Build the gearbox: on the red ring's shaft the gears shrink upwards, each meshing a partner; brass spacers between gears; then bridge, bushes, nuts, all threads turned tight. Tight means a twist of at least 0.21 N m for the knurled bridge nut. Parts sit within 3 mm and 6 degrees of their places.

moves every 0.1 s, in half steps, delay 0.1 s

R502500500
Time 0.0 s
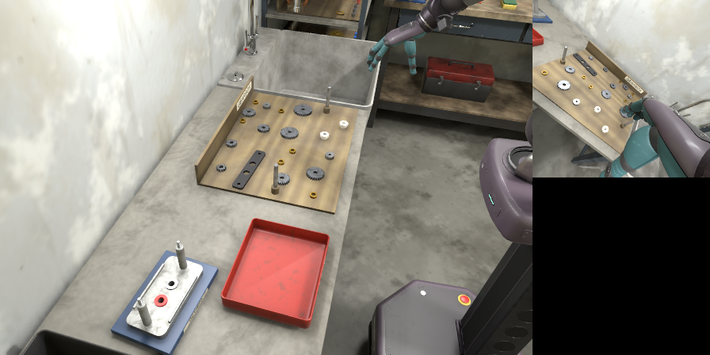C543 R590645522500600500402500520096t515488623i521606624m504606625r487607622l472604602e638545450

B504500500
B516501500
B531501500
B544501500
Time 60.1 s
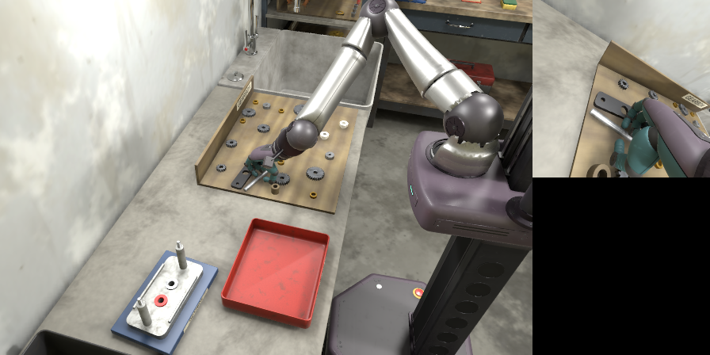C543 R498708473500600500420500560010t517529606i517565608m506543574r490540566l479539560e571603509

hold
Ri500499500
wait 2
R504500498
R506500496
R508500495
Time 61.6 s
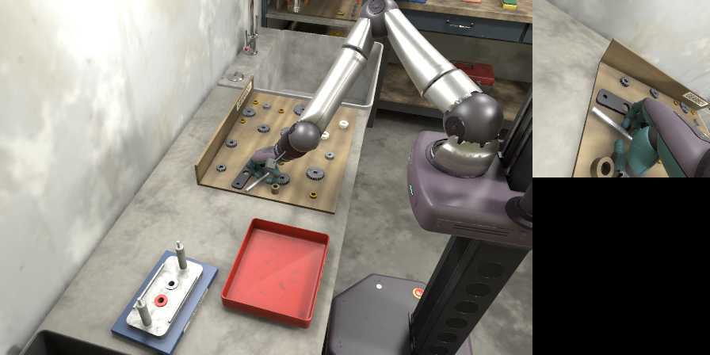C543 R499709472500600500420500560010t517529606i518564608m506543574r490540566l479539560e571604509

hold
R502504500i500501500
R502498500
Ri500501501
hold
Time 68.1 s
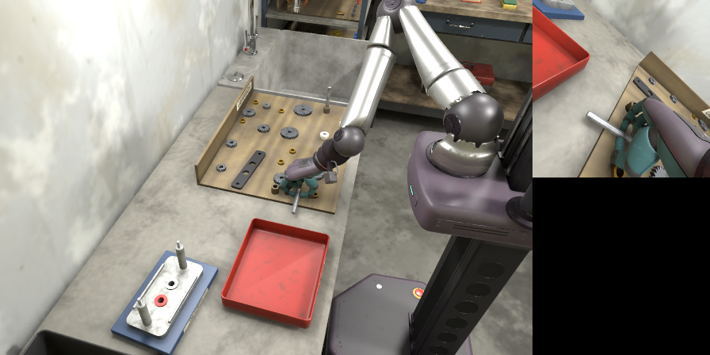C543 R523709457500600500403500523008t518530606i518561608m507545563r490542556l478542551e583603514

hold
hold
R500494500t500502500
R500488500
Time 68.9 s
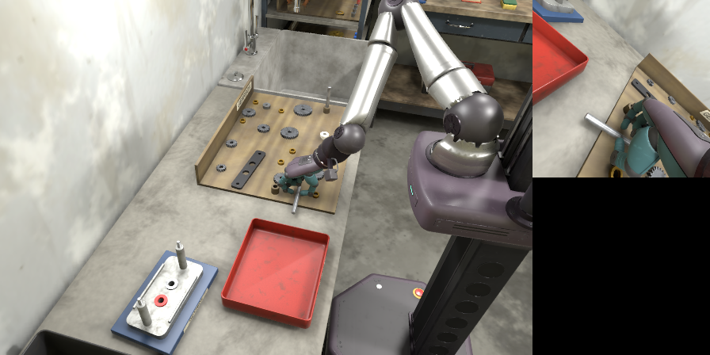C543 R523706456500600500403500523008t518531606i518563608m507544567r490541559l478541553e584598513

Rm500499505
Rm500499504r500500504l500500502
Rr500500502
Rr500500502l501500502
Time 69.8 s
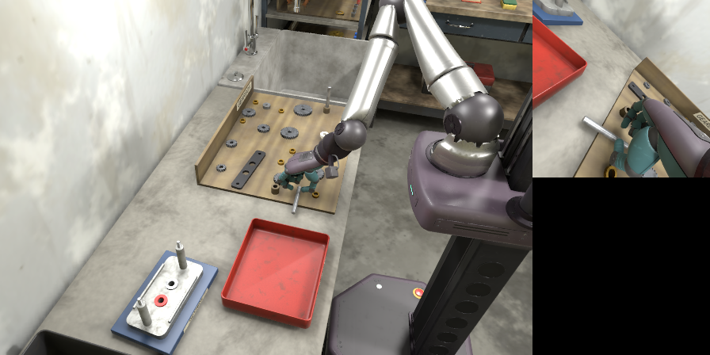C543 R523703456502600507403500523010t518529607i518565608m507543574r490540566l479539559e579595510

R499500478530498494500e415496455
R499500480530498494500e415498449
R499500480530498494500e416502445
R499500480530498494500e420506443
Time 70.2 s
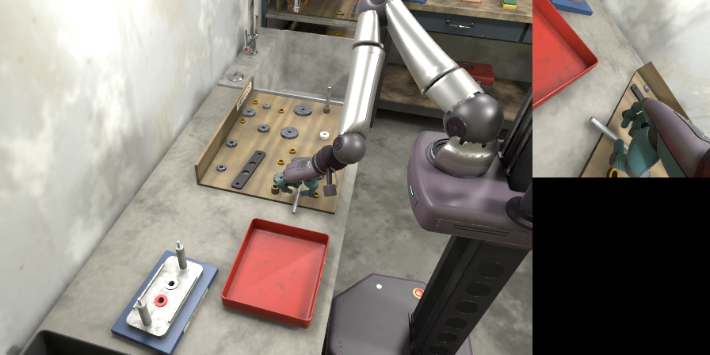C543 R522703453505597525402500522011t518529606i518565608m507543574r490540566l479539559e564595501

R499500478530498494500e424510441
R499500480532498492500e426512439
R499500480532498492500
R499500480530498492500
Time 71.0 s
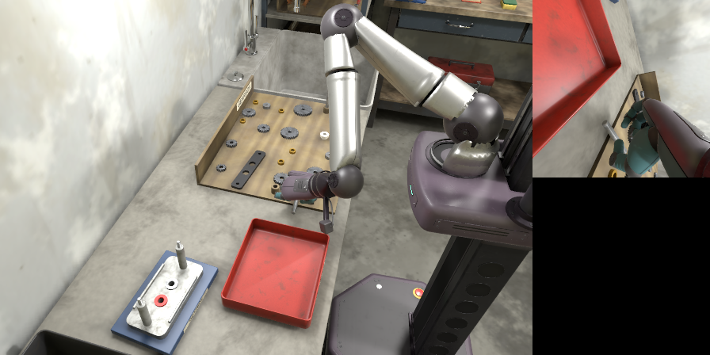C543 R522704448511584553402500520011t518529606i518565608m507543574r490540566l479540559e543599483

hold
hold
R502500500
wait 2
R502506502
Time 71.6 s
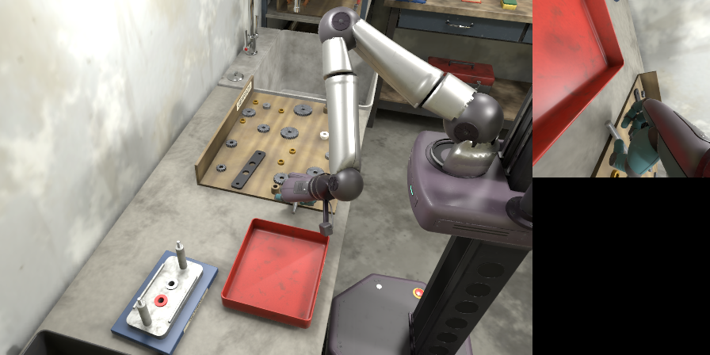C543 R522705448511584554402500520011t518529606i518565608m507543574r490540566l479540559e543600482

R500512502500498500500
R500516502
R500514500
R502512500
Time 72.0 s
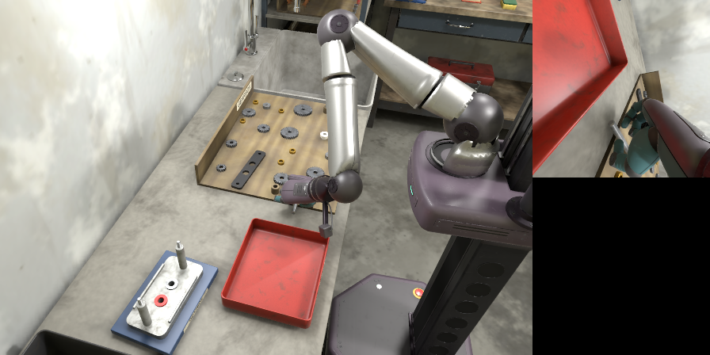C543 R521707448510584554402500519011t518529606i518565608m507543574r490540566l479540559e542602482

R502510500
R502508500
Re500510506
R502502500
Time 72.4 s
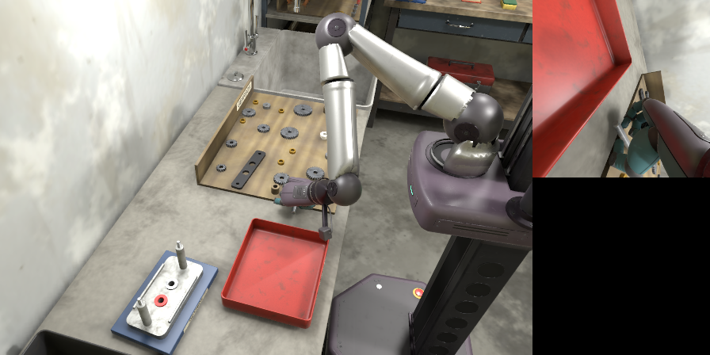C543 R521709448510584554402500519011t518529606i518565608m507543574r490540566l479540559e541604482

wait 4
R502498502
hold
hold
hold
Rt499505500i500495500
hold
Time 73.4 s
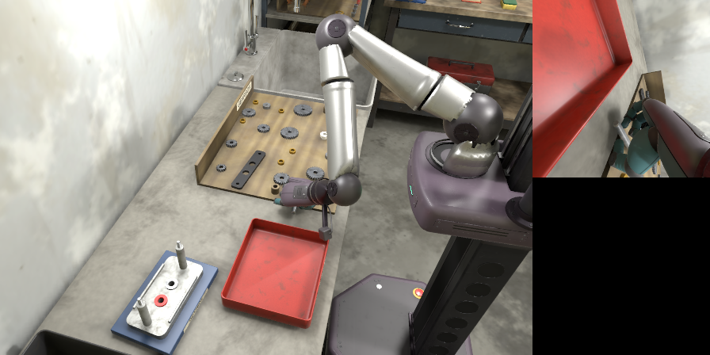C543 R521709448510584554402500519011t518529606i518565608m507543574r490540566l479540559e541604482

Rt500504500i501495500
Ri501495500
Rt500501500i500495500
Rt500502500
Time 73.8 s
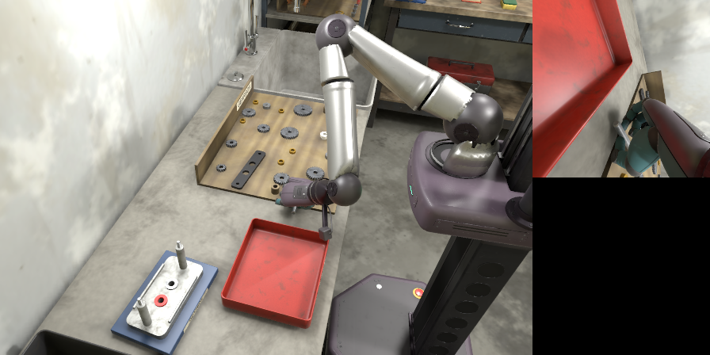C543 R521709448510584554402500519003t517533606i519558608m507543574r490540566l479540559e541604482

Rt501501499i501497498r500500499
Rt501505496i501494495m500500497r500500497l500500498
R502500502t501509495i502491494l501500497
Rt501508496m500500497r500500497
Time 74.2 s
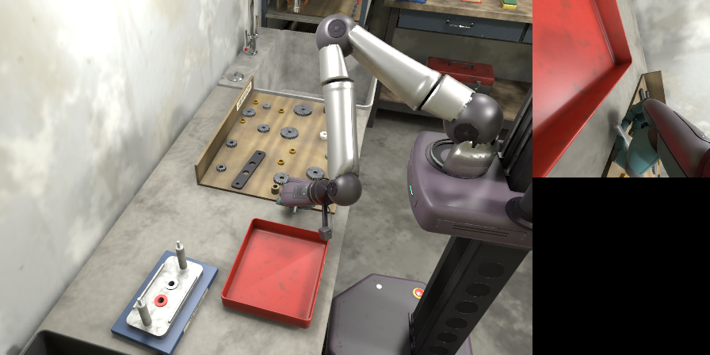C543 R521709448510584554402500519001t518534605i519556607m507543572r490540564l478540558e541604482

Rt501509496i502490495m500500497r500500497l501501498
Rm500500497r500500497l500500498
Rm500500497r500500497l500500498
Rm500500497r500500497l500500498
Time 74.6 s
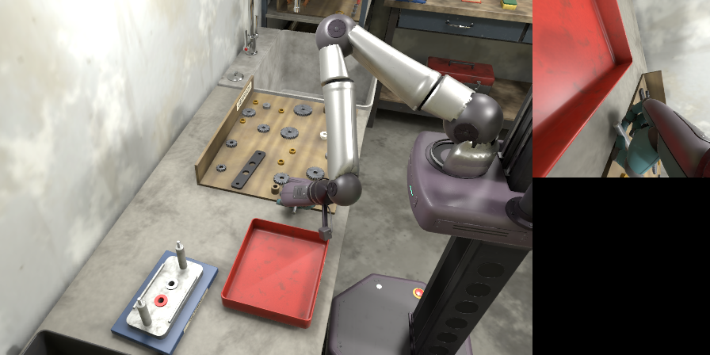C543 R521709448510584554402500519000t518535605i519556607m507543568r490540561l479540555e541604482

hold
Rm500500497r500501498l500501498
R502496500496500500500
R502492500492500503500
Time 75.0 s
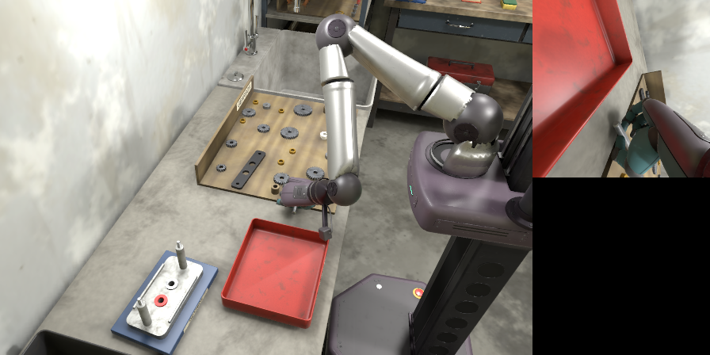C543 R521709448510584553402500519000t518535605i519556608m507544564r490541558l479541553e542604483

R502488502488500503500m500501499r499501499l500501498
R502486502484500503500
R502486502482500503500
R504484502482500503500m500501499r500501499
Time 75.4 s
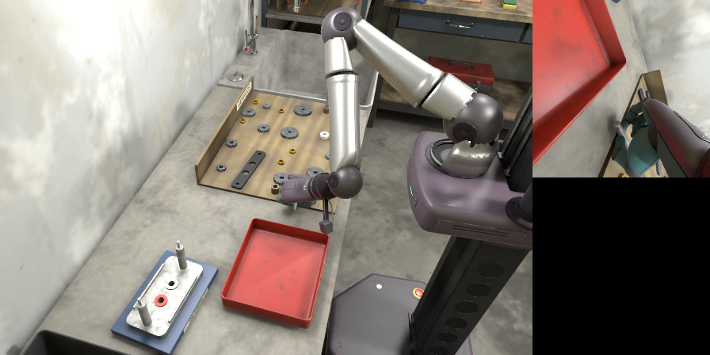C543 R521707448509589546402500519000t518535605i519556608m507544563r490542557l478542551e546601487

R504484504482500503500
R502484504480500505500
R502484504478500505500
R502484506476500506500e557486548
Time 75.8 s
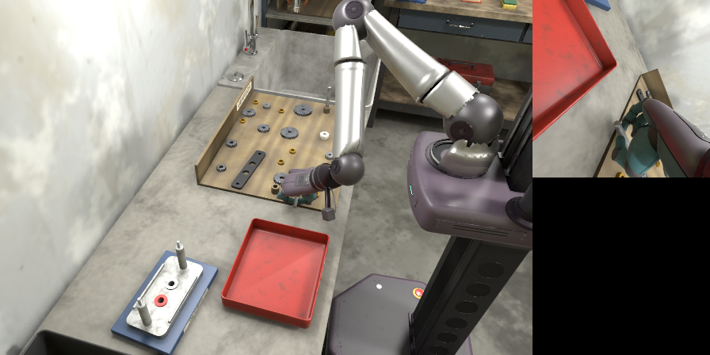C543 R521705448506594535402500519001t518535605i519556608m507545562r490542556l478542551e554597494

R502482506474502506500
R501482508472504506500
R499482508472506506500
R499482510470508506500
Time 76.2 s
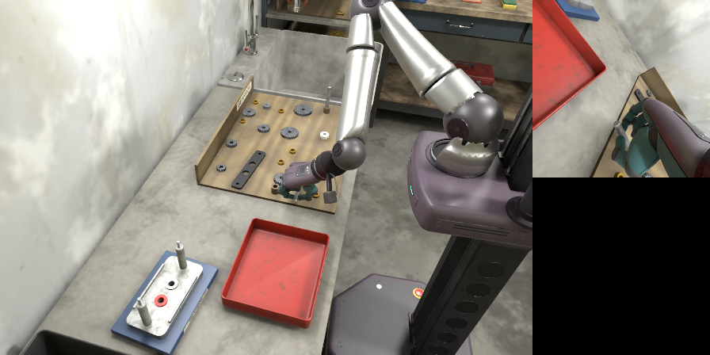C543 R521702449504598518402500521001t518535605i519556608m507545562r490542556l478542551e565595502

R499480512468510508500
R499480514466514508500e583504545
R497480516467516510500e583512545
R497478516467518510500e583516541
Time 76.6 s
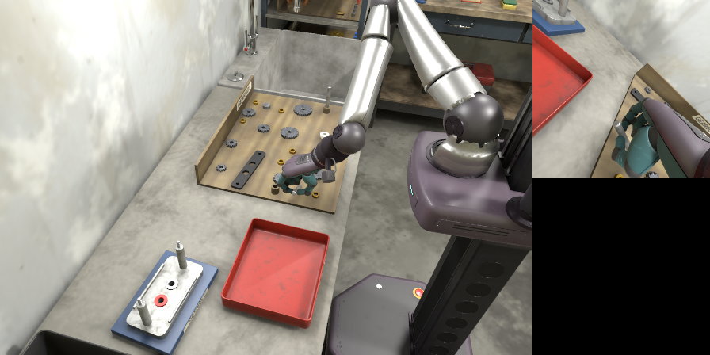C543 R520699450500600498404500529001t518535605i519556608m507545562r490542556l478542551e579595510

R497476518467522512500
R497474520467524514500
R495474520467524516500
R495472520467524516500
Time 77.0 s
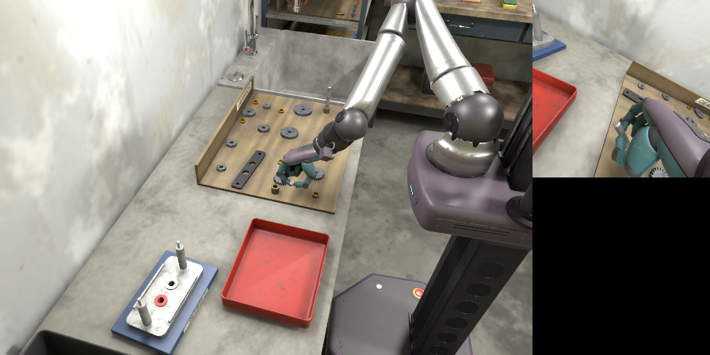C543 R519694453490597478409500542001t518535605i519556608m507545562r490542556l478542551e595598516

R493472518467526516500e582546527
R489472517469526518500
R487472515471528520500
R485474513473526520500
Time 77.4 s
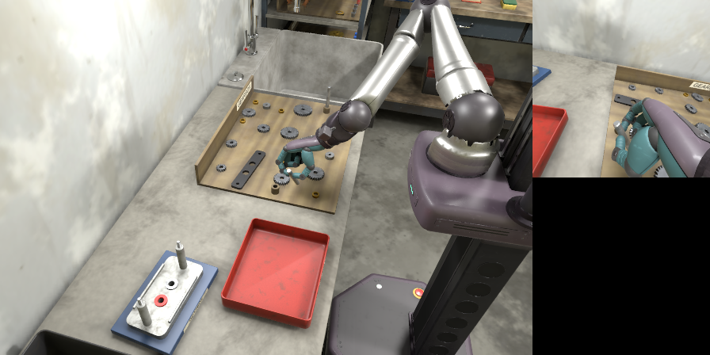C543 R516689456474589462417500556001t518535605i519556608m507545562r490542556l478542551e608607521

R483476511475526520500
R483480509477526520500
R481482509479526519500
R482486507481526519500
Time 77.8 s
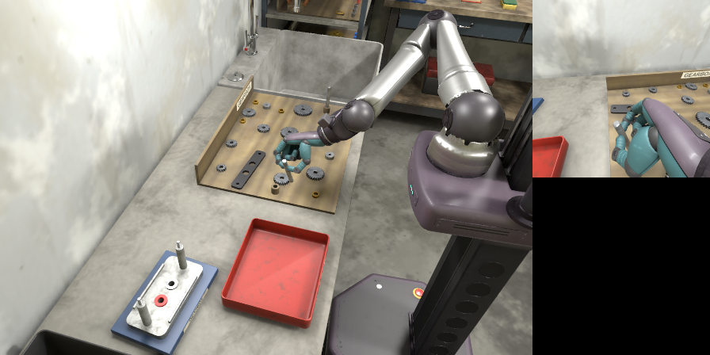C543 R512685458457579455428500569001t518535605i519556608m507545562r490542556l478542551e616620523

R482490505483524519500e518594501
R484494503483522519500
R484496503485520517500
R486498501487518515500
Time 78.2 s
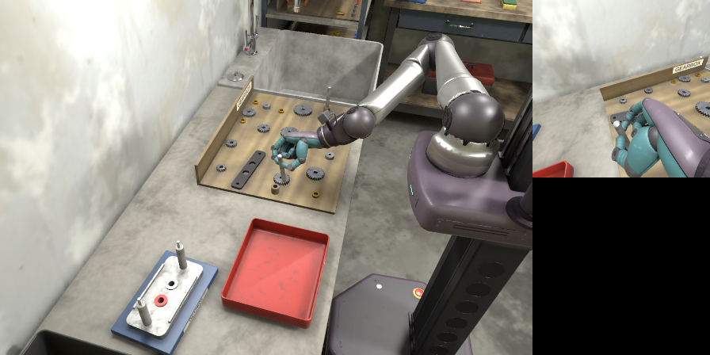C543 R508683459442568454438500579001t518535605i519556608m507545562r490542556l478542551e619636523

R488500501489516515500
R492500501491514515500
R496498500491510515500
R500498502493506514500
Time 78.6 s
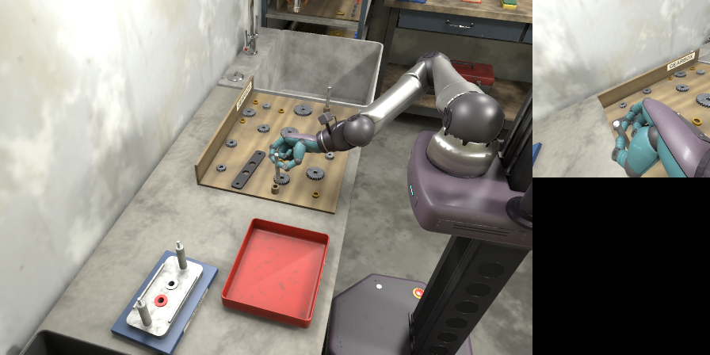C543 R506683459433559456445501584001t518535605i519556608m507545562r490542556l478542551e620648521

R502500502495504510500
R502500500496502506500
hold
hold
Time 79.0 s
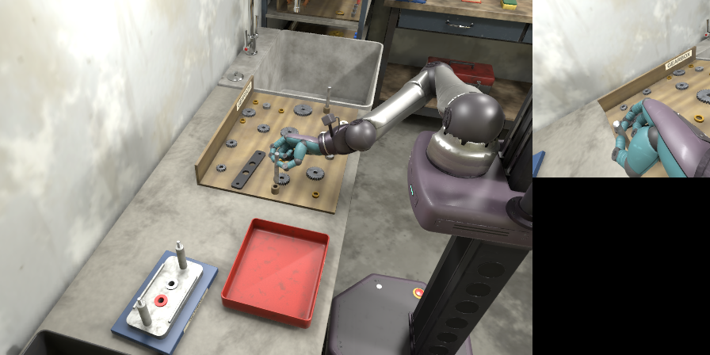C543 R506683460429555455447500585001t518535605i519556608m507545562r490542556l478542551e623652519

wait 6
R502500498502500500500
R500504498504500502500
R500506498504500502500
R500508500504500502500
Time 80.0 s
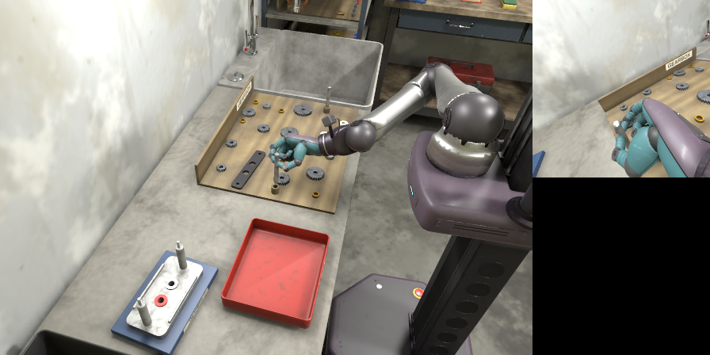C543 R506683459429555456447498585001t518535605i519556608m507545562r490542556l478542551e623653519

R502508500
R502508500
R502506500e508512495
R502506498e506512496
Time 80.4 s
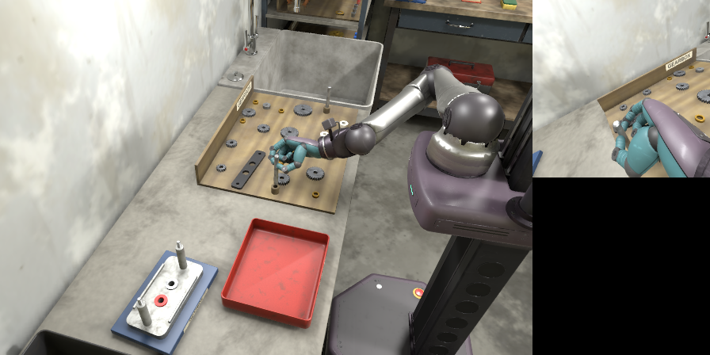C543 R506685460429555457447497585001t518535605i519556608m507545562r490542556l478542551e623655519

R502506498
hold
R500504500
hold
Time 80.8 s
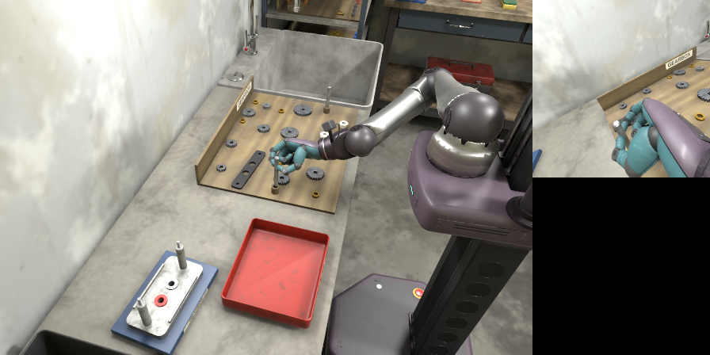C543 R506686459429555457447497585001t518535605i519556608m507545562r490542556l478542551e624656518

R502504500
hold
R502504500
hold
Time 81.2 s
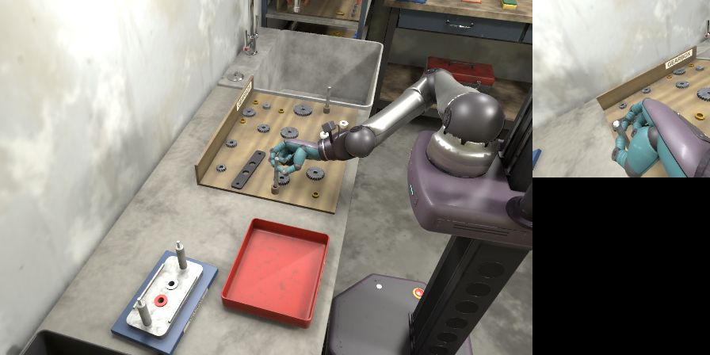C543 R506687460429555457447497585001t518535605i519556608m507545562r490542556l478542551e624656518

R500504500
hold
R502504500
R502504498
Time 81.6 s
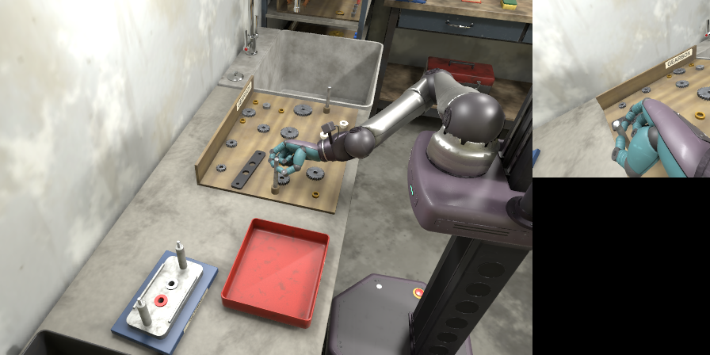C543 R506688460429555457447497585001t518535605i519556608m507545562r490542556l478542551e624657518

R502504498
R502506498
R502508498
R502510500
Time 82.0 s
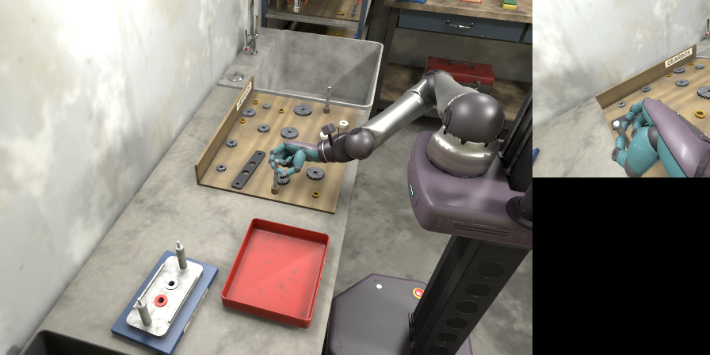C543 R506689460429555457447497585001t518535605i519556608m507545562r490542556l478542551e624658517

R500510498
R500508500
R500508498
R502508500
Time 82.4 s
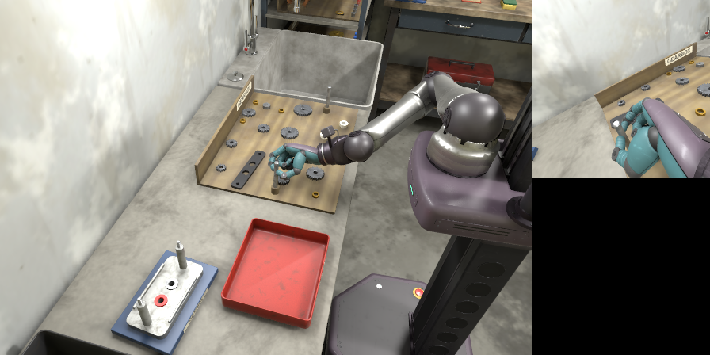C543 R506691460429555457447497585001t518535605i519556608m507545562r490542556l478542551e625659517

R502508500
R502506500
hold
hold
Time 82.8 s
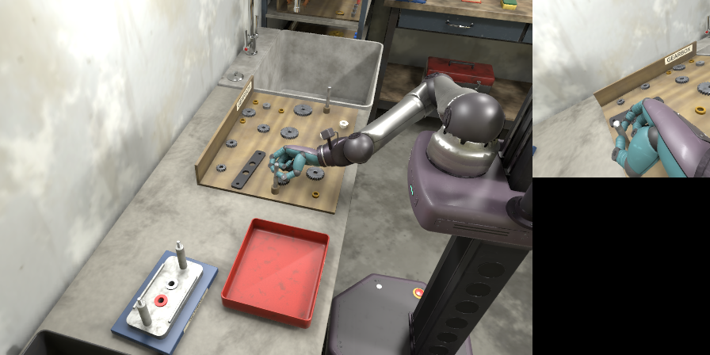C543 R506692460429555457447497585001t518535605i519556608m507545562r490542556l478542551e625659517

hold
Rt500504498i501495497
Rt499500500i500499500
Rt500498500i500502500
Rt500495500i499504499
Rt500490500i499510499m500499503r500499502l500499501
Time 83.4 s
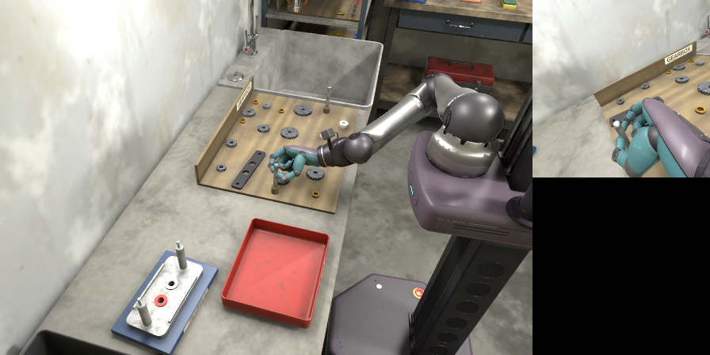C543 R506692460429555457447497585004t517533606i519558608m507545562r490542556l478542551e625659517

Ri499510500m500499506r500497503l501498505
Rt500497500i499506500r500499506l500499504
Rm500500506r500499504l501498504
R500496498t500502501m500500505r500500503l500499504
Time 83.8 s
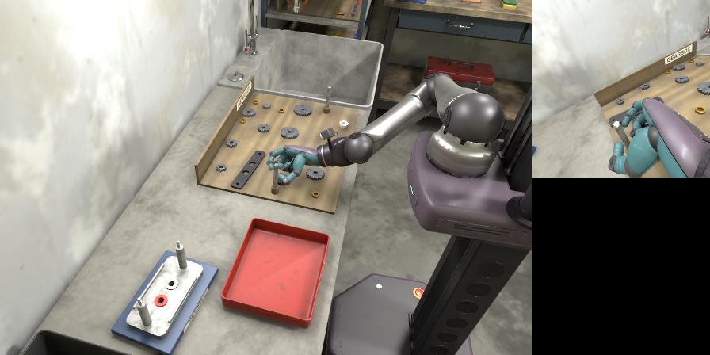C543 R506692460429555457447497585016t517525606i517568608m507544568r490540561l478540555e625659517

R500488498m500499505r500500502l501499504
R500476498502496500500r500500502l500500502
R502464500508488497500r500500502l500500502e497448518
R502456500512480497500r500500502
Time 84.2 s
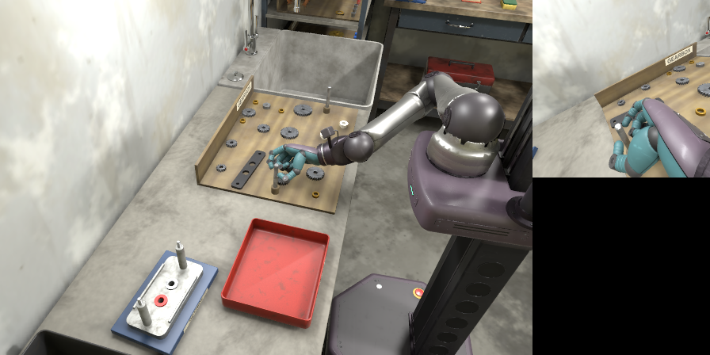C543 R506690460429556456446497584014t517527607i517568607m507543574r490540564l478539559e624655518

R500452500514476495500r500500502
R500454500514476495500
R500458500516474495500
R500466498516474497500
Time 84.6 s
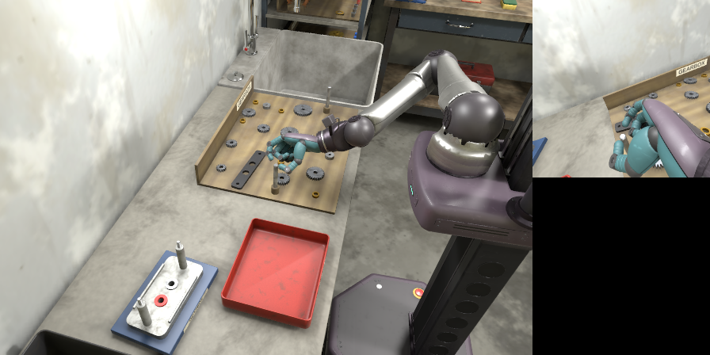C543 R506682460438562452434492575014t517527607i517568607m507543574r490540566l478539560e623636522

R500472498518472497500
R500480500518470495500
R500482500518470495500
R500486500518468495500
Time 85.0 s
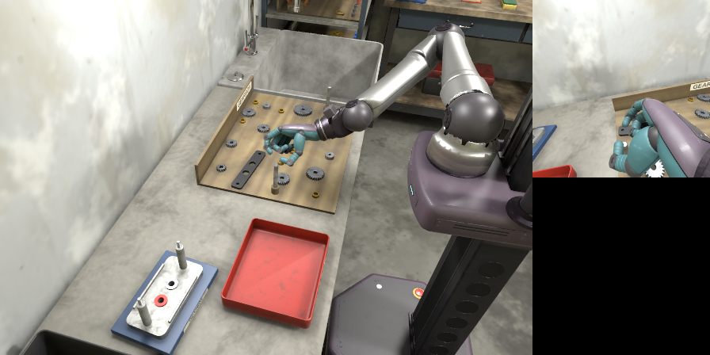C543 R506677459449569449421486560014t517527607i517568607m507543574r490540566l478539560e622618522

R500490500520468495500
R500496498522466495500
R500498498522466493500
R500498498522464493500
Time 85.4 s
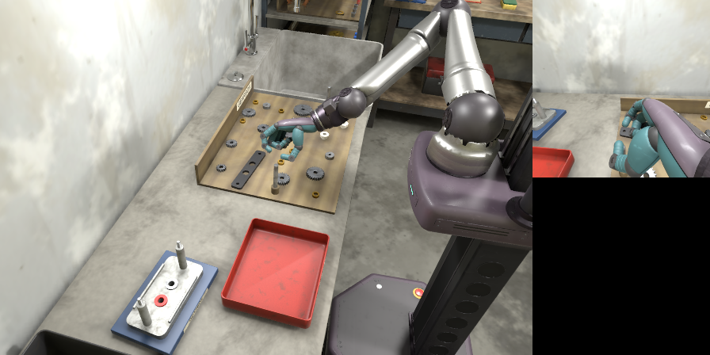C543 R507676459462577449410483541014t517527607i517568607m507543574r490540566l478539560e617602519

R500498500522464493500
R500496500522464495500
R500498498522464495500
R500498498522464495500
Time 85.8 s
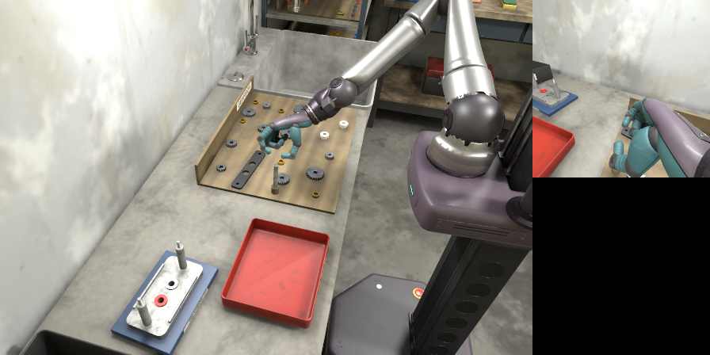C543 R507676460476585453403483517014t517527607i517568607m507543574r490540566l478539560e611588513

R500498498520466493500
R500498498520466493500
R500498498520468495500
R500498498520468495500
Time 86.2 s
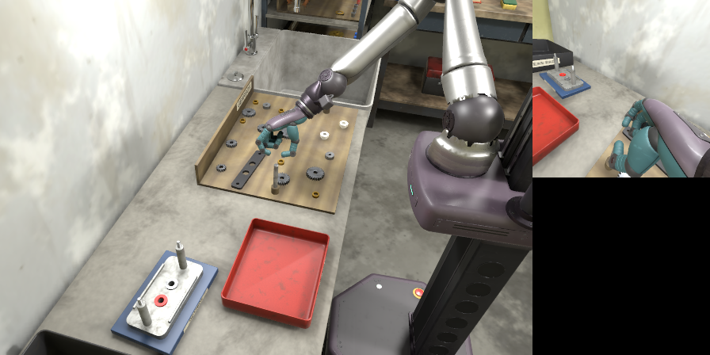C543 R507676460490591460401486494014t517527607i517568607m507543574r490540566l478539560e603578507

R502498498520470495500
R502498498518472495500
R502502498516472495500e466474472
R502506498516474495500
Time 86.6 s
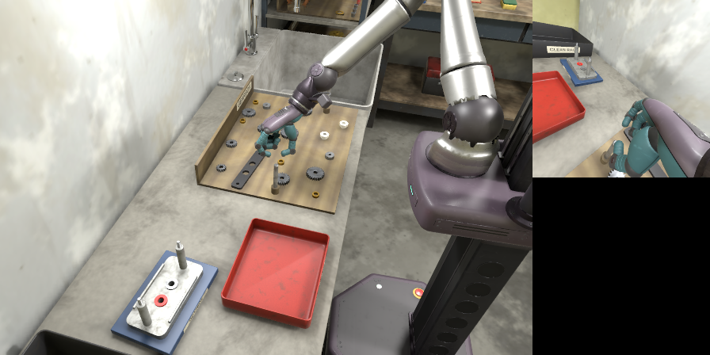C543 R507677460499595470404491474014t517527607i517568607m507543574r490540566l478539560e597573501

R500506498516474495500
R500508496516476497500
R500506498514476497500
R502506498512482497500
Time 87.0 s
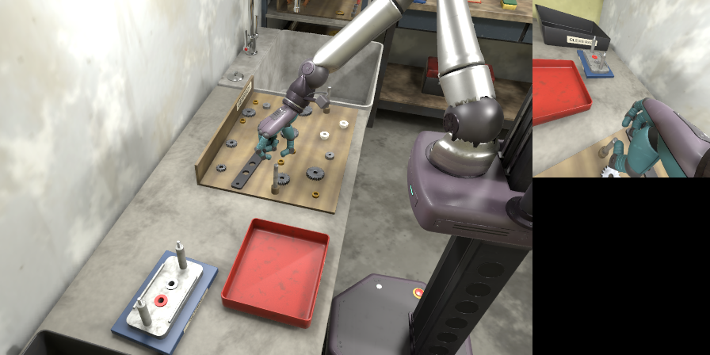C543 R507678460506598480409497458014t517527607i517568607m507543574r490540566l478539560e592570498

hold
R502500500504496500500
hold
hold
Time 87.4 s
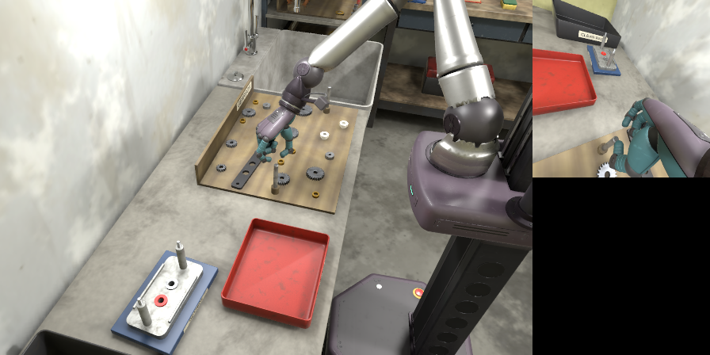C543 R507679460508599485412500452014t517527607i517568607m507543574r490540566l478539560e590569496

hold
R502512498
R502526498
R502536498
R502538500
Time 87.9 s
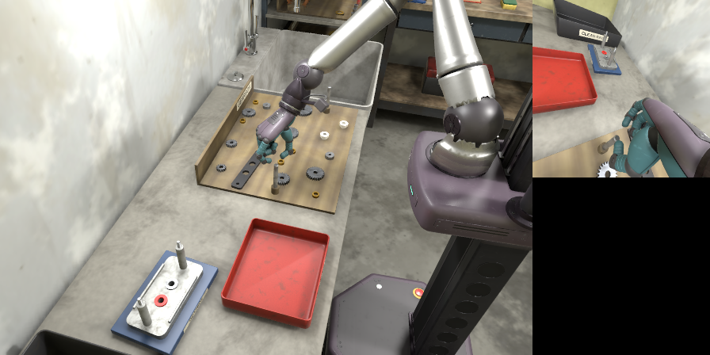C543 R507682460508599485412500452014t517527607i517568607m507543574r490540566l478539560e588572498

R504532500
R504526500500500500500
R502516498
R500510498
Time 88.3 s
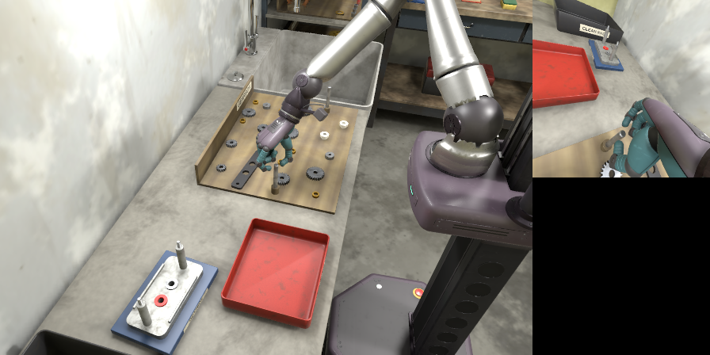C543 R508688460508598485412500452014t517527607i517568607m507543574r490540566l478539560e586575501

hold
R502502500
hold
hold
hold
